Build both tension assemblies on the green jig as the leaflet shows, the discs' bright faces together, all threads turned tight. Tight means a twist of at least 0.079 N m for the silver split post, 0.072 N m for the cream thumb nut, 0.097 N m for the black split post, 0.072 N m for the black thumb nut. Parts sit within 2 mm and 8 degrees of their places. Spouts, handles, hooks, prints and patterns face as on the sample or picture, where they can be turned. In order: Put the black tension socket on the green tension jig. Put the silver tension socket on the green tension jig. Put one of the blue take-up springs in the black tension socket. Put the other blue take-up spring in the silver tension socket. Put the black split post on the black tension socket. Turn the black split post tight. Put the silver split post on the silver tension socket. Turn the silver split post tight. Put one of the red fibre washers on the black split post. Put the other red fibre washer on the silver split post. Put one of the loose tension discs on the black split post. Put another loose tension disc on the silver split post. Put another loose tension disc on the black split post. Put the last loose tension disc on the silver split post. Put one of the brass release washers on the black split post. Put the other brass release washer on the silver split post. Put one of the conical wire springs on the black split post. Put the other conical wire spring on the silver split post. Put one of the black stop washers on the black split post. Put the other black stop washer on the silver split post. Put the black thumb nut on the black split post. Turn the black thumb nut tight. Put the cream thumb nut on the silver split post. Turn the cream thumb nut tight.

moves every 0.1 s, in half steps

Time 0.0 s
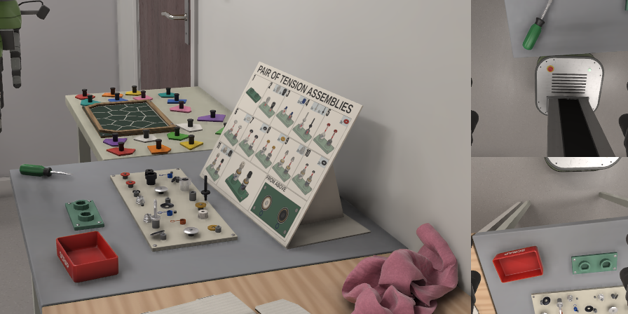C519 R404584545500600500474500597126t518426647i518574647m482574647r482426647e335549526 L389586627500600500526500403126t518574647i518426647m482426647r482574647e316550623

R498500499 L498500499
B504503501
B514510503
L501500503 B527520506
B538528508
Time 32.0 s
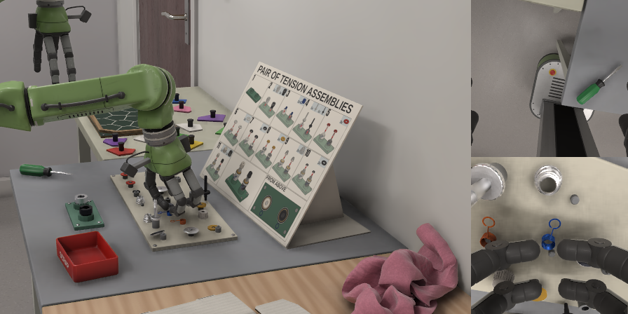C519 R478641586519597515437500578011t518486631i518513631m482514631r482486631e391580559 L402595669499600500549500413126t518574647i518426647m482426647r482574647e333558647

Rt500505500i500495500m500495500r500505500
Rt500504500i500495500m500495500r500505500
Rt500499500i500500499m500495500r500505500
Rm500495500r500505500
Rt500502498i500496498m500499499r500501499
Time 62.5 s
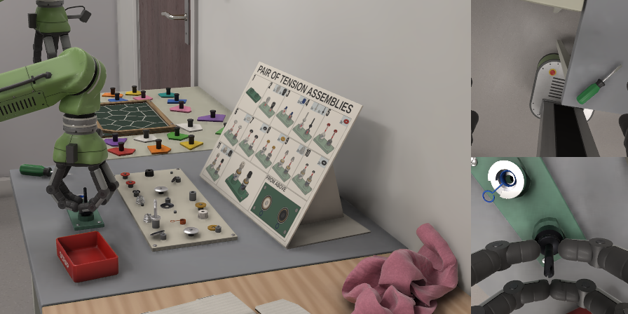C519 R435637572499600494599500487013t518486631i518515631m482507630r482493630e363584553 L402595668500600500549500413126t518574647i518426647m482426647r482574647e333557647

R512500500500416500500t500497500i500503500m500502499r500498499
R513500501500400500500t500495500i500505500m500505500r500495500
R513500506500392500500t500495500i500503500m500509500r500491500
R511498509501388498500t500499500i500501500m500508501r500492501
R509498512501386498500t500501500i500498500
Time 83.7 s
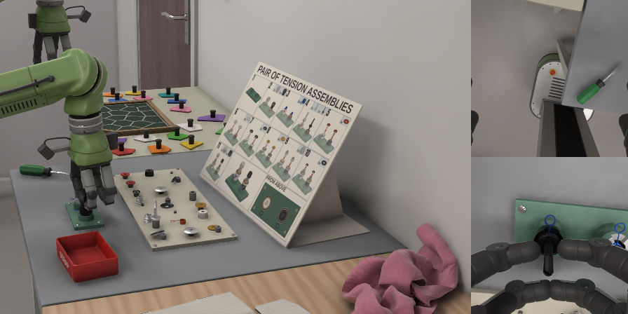C519 R440637579506600503454500589012t518486631i518514631m482506630r482494630e363582553 L402595669500600500549500413126t518574647i518426647m482426647r482574647e333558647

R500500496500536500500
R501502491500554500500
R500502488500568500500
R499502490500562500500
R495502492500544500500
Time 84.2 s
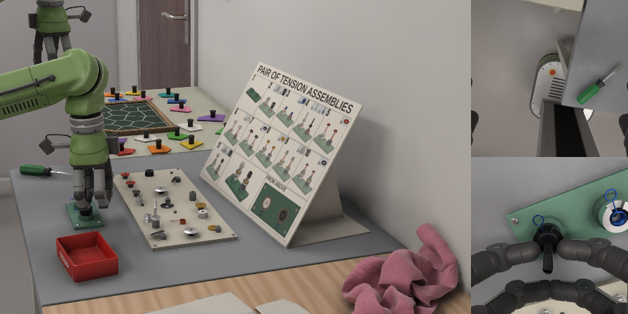C519 R441637577507600500502500600012t517486631i518514631m482506630r482494630e364583553 L402595669499600500549500413126t518574647i518426647m482426647r482574647e333558647

R495502497500522500500
R494502499500508500500
hold
R496502500
R498498499
hold
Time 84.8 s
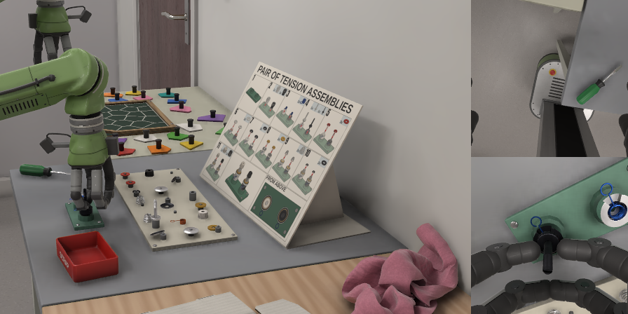C519 R441637576507600499508500600012t517486631i518514631m482506630r482494630e364583553 L402595669499600500549500413126t518574647i518426647m482426647r482574647e333558647

hold
hold
Rt501514492i499480488m500484489r500516489
Rt501506497i500491496m500493496r500507496
Rt500499500i500500501m500500501r500500501
R497500501i500501500m500502500r500498500
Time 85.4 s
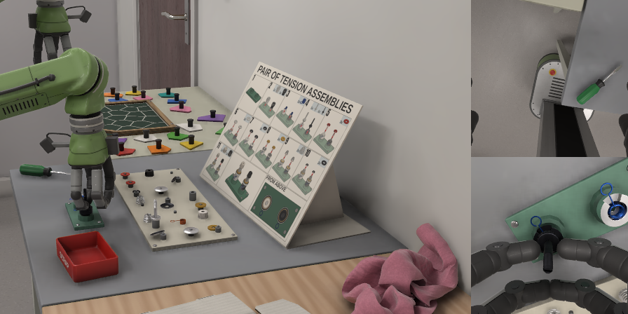C519 R441637576507600499508500600012t518486632i518514632m482506630r482494630e364583553 L402595669499600500549500413126t518574647i518426647m482426647r482574647e333558647

Rt500497500i500502500m500503500r500497500
Rt500497500i500503500m500503499r500497499
Rt500495500i500505500m500506500r500494500
Rt500497499i500504499m500508500r500491500
Rt501500499i500501499m500507501
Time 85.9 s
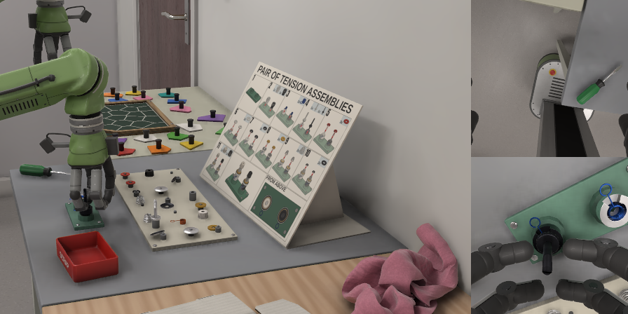C519 R441637576507600499508500600021t518481631i518518631m482513630r482487630e364583553 L402595669499600500549500413126t518574647i518426647m482426647r482574647e333558647

hold
Rr500498501
R501494498m500501500
R505490496m500501500
R519478493
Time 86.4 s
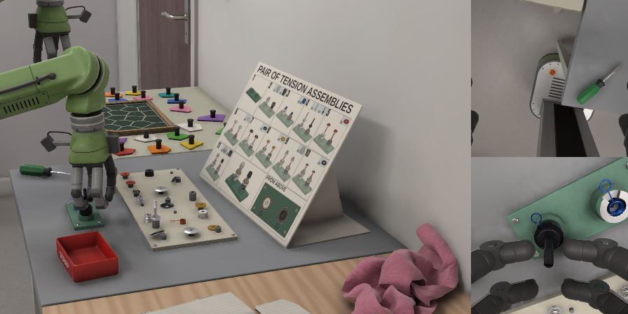C519 R441636576507600499508500600020t519482631i518518631m482517631r482483631e364583553 L402595669500600500549500413126t518574647i518426647m482426647r482574647e333558647

R536466491
R558462486500498500500
R575466480500496500500
R586478478500496500500
R591488478
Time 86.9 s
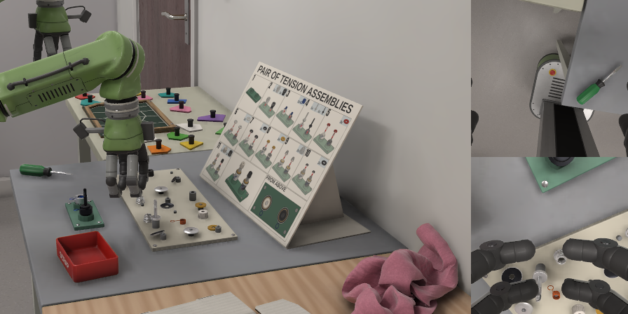C519 R460628572506600500506500600020t519482631i518518631m482517631r482483631e379580556 L402595669500600500549500413126t518574647i518426647m482426647r482574647e333558647

R581494479501498498500
R565496481501496498500
R545498488
R528498493
R511498497
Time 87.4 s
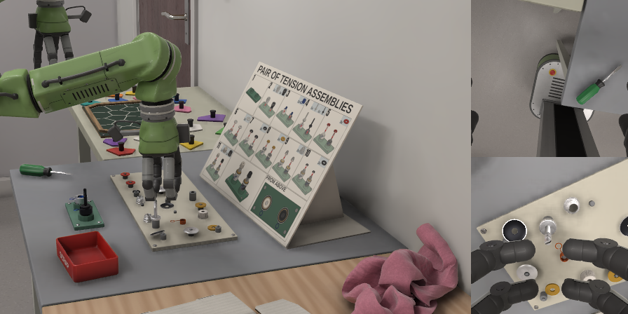C519 R474628568507600500504499600020t519482631i518518631m482517631r482483631e393577557 L402595668500600500549500413126t518574647i518426647m482426647r482574647e333558647

hold
hold
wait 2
R498500499
R498504499498500499500
R498506499
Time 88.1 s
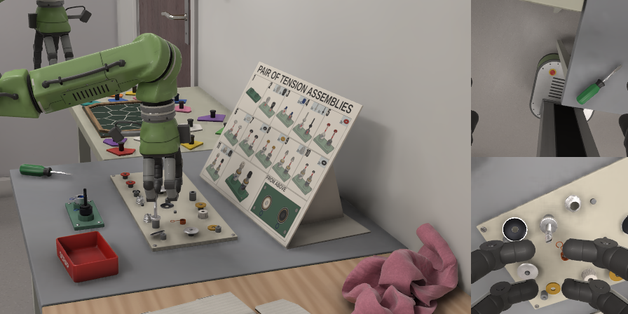C519 R474628568507600500504500600020t519482631i518518631m482517631r482483631e394577557 L402595668499600500549500413126t518574647i518426647m482426647r482574647e333558647

R497510501
R497514501
R497518501
R498522499
R498524499
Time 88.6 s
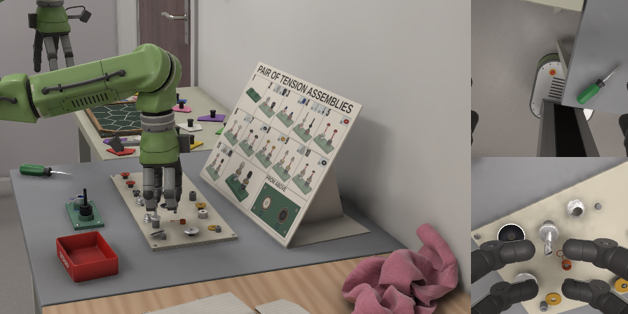C519 R473633568507600499504500600020t519482631i518518631m482517631r482483631e393578557 L402595668500600500549500413126t518574647i518426647m482426647r482574647e333558647

R500522500
R500520500
R497516501
R497512501
R498508499
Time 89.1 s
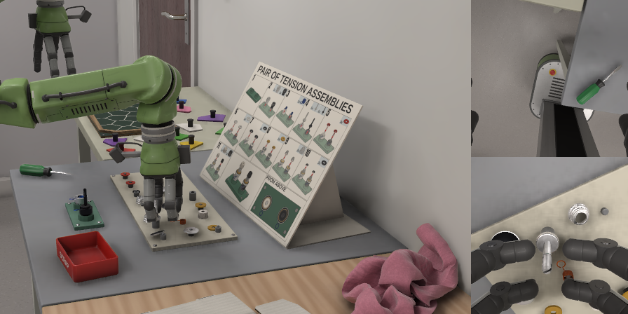C519 R474638568507600499504500600020t519482631i518518631m482517631r482483631e393579557 L402595668500600500549500413126t518574647i518426647m482426647r482574647e333558647

R498504499
R498500499
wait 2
Rt500505500i500495500m500495500r500505500
hold
Rt500505500i500495500m500495500r500505500
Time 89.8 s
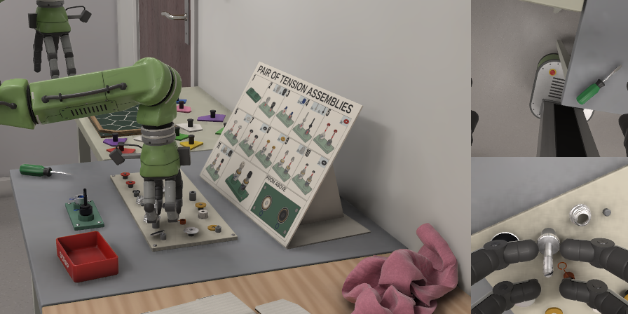C519 R474639568507600499504500600013t519486631i518515631m482514631r482486631e393579557 L402595668499600500549500413126t518574647i518426647m482426647r482574647e333558647

Rt500499500i500499500m500495500r500505500
Rm500495500r500505500
Rm500495500r500505500
Rm500495500r500506500
Rt500501499i500498499m500499499r500501499
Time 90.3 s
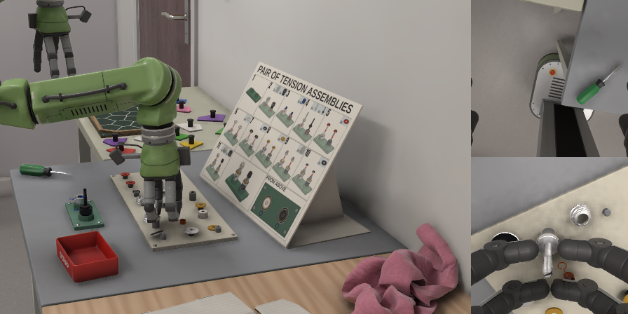C519 R474639568507600499504500600013t519485631i518514631m482508631r482493631e393579557 L402595668499600500549500413126t518574647i518426647m482426647r482574647e333558647

Rt500504498i500495497m500497497r500504497
Rt500505498i500493497m500495497r500505496
Rt500505498i500492497m500494497
Rt500506497i500491496r500505497
Ri500490495m500494497r500506497
R498494499t500507496m500493496r500507496
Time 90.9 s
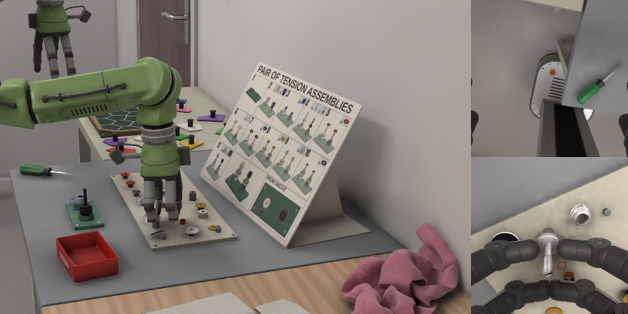C519 R474638568507600499504500600012t519485631i518514631m482506629r482494630e393579557 L402595668500600500549500413126t518574647i518426647m482426647r482574647e333558647

R498488499
R497478501
R497474501500498500500
R494472501
R491476504500490500500
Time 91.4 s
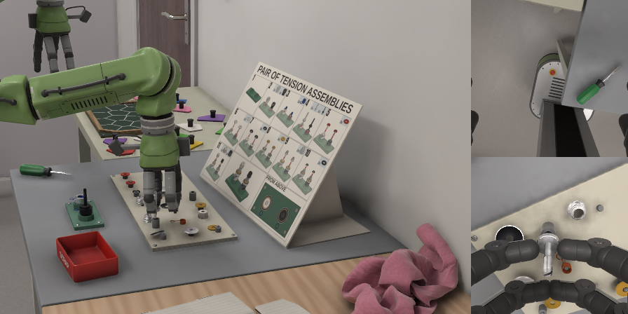C519 R473634568507600500503500600012t519485631i518514631m482506629r482494630e393578557 L402595668499600500549500413126t518574647i518426647m482426647r482574647e333558647

R483484508499480502500
R474492515499468502500
R464498520499456502500
R454498526499446502500
R447498529498438503500
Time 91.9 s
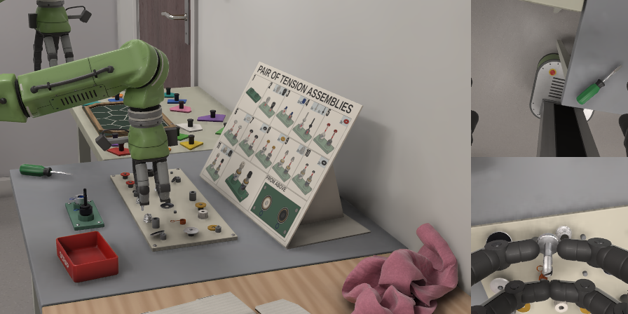C519 R466632573506600501471501596012t519485631i518514631m482506629r482494630e387579557 L402595668499600500549500413126t518574647i518426647m482426647r482574647e333558647

R446498530498434503500
R446500530501434503500
R446500530501434503500
R446500530501434503500
R447500529502434501500
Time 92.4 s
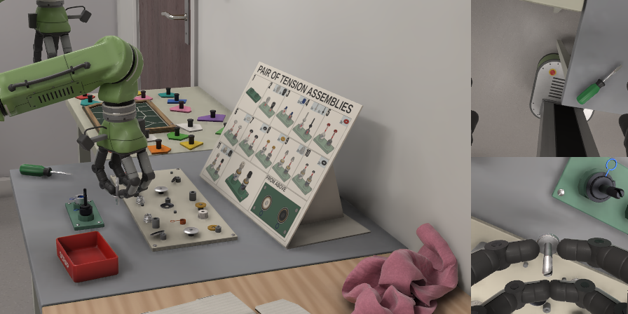C519 R452631581503600503422501563012t519485631i518514631m482506629r482494630e377579557 L402595669499600500549500413126t518574647i518426647m482426647r482574647e333558647

R447500529502434501500
R446498530502434501500
R446498530502434501500
R446500530502434501500
R449500530503434499500
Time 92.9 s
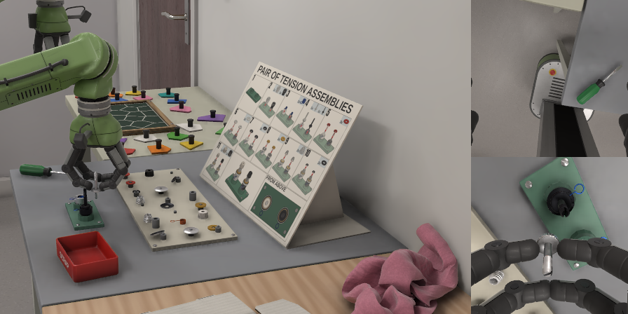C519 R438632589500600505400500508012t519485631i518514631m482506629r482494630e368579555 L402595669499600500549500413126t518574647i518426647m482426647r482574647e333558647

R454500526503442499500
R460498520503452499500
R469500516502464501500
R479500511502476501500
R490500505502488501500
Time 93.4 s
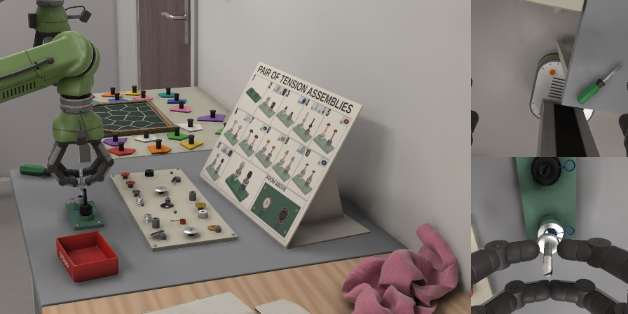C519 R429632594498600506405500468012t519485631i518514631m482506629r482494630e364578553 L402595669500600500549500413126t518574647i518426647m482426647r482574647e333558647

R494500501502496501500
hold
hold
R499500497
R499502497
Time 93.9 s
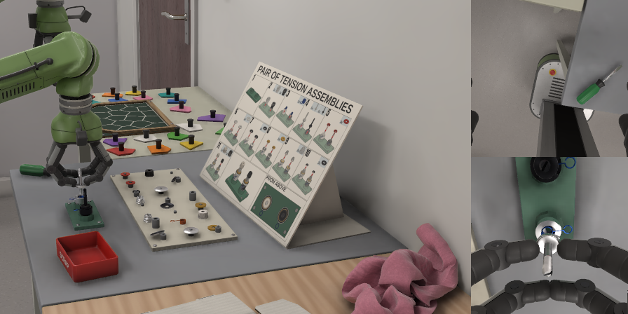C519 R429632594498600506406500466012t519485631i518514631m482506629r482494630e363578553 L402595669500600500549500413126t518574647i518426647m482426647r482574647e333558647

hold
R500502500
R500504500
R498504499
R498504499
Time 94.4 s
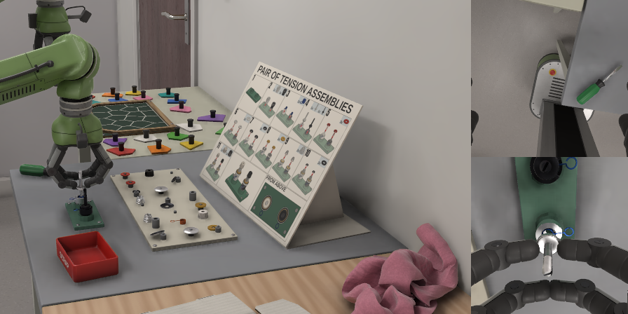C519 R429633594498600506406500466012t519485631i518514631m482506629r482494630e364579553 L402595669499600500549500413126t518574647i518426647m482426647r482574647e333558647

R498504499
R498506499
R497506501
R497508501
R498510499
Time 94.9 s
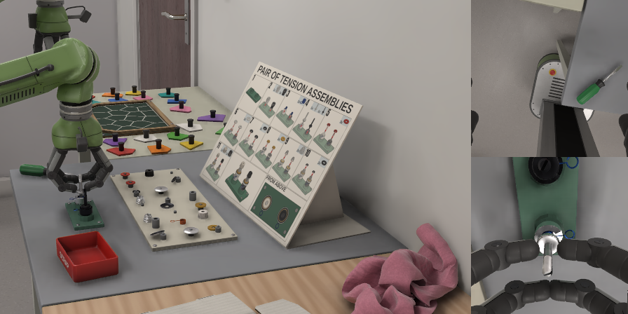C519 R429635594498600506406500466012t519485631i518514631m482506629r482494630e363579553 L402595669500600500549500413126t518574647i518426647m482426647r482574647e333558647

R498508499
R498504499
R498502499
hold
hold
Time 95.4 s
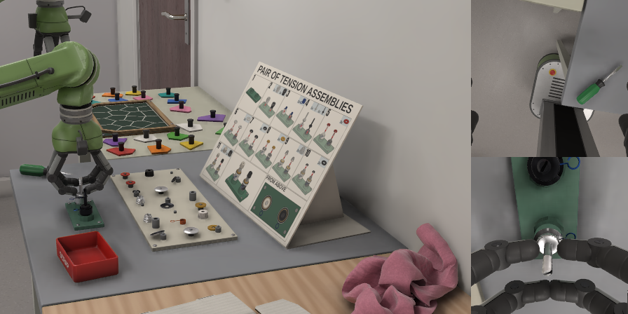C519 R429636594498600506406500466012t519485631i518514631m482506629r482494630e363580553 L402595669500600500549500413126t518574647i518426647m482426647r482574647e333558647

hold
R500498500500510500500t500508496i500488494m500492496r500508496
R503500499500526500500t500508495m500492495r500509495
R507500500500552500500
R509500501500576500500
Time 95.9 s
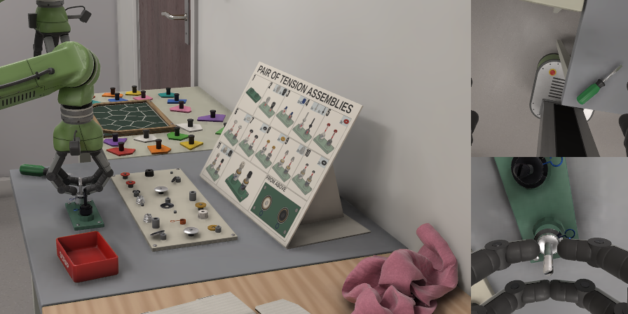C519 R430636595499600507400500492012t519486631i518514631m482506629r482494630e363580553 L402595669500600500549500413126t518574647i518426647m482426647r482574647e333558647

R513500498500594500500
R514502497500602500500
R511502493500598500500
R510502492500588500500
R507502493500566500500
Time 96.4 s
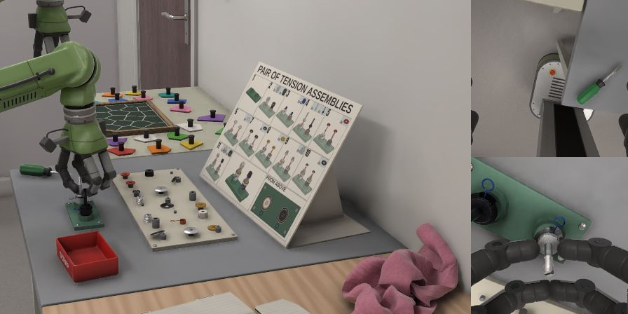C519 R434636594504600505428500569012t519486631i518514631m482506629r482494630e364582553 L402595669500600500549500413126t518574647i518426647m482426647r482574647e333558647

R503502495500542500500
R500502496500520500500
hold
hold
Rt500506497i500490495m500494496r500507496
R498502499500494500500t500502499i500497499m500498499r500502499
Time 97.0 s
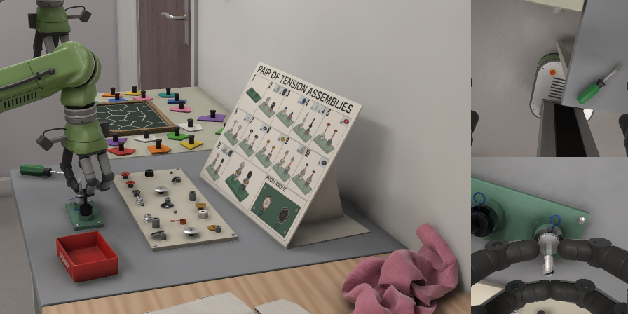C519 R434636593505600504438500578012t519486631i518514631m482506629r482494630e364582553 L402595669500600500549500413126t518574647i518426647m482426647r482574647e333558647

R496502500500482500500t500499500i500501500m500501500r500499500
R494502501501468498500t500498500m500501500
R491502504501444498500t500497500i500502500m500502500r500498500
R489500507500422500500t500497500i500503500m500502500r500498500
R485498505498404499500t500495500i500506500m500507500r500493500
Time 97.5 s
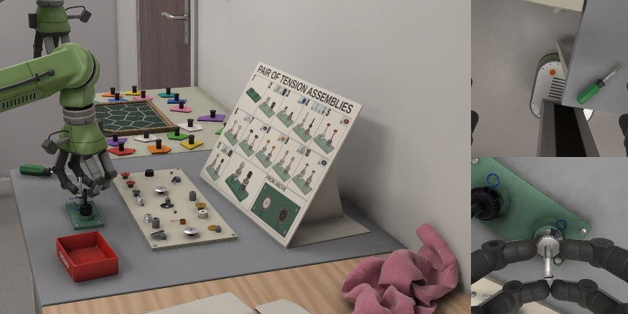C519 R433637594504600506417500556016t519483631i518515631m482508630r482492630e364582553 L402595669500600500549500413126t518574647i518426647m482426647r482574647e333558647

R483498504500394500500t500499500i500504500m500509501r500491501
R481498500500392500500i500501500
R483498497500392500500i500498500
R483500494500390500500r500498500
R485498491500390500500
